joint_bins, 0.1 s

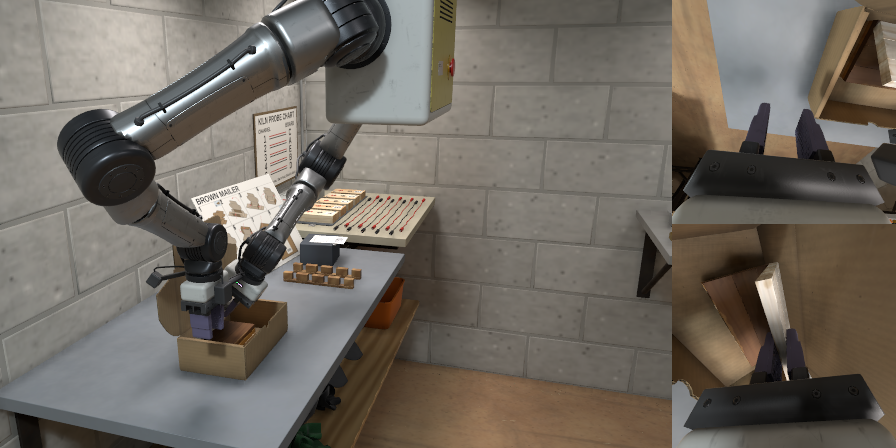R joints 35 12 -100 84 -3 -71 9, 379 11 105, 58 2 -81, 81 4 58, 10. L joints 57 40 -118 107 44 -57 90, 316 192 148, 0 0 -100, 2 -100 0, 34. Torso joints 637. Base. Camera -247 1085 639, 31 -91 -27, -95 -32 -1

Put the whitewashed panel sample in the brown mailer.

128 128 128 128 128 128 128 77 128 128 128 128 128 128 128 93 128 128 128 128
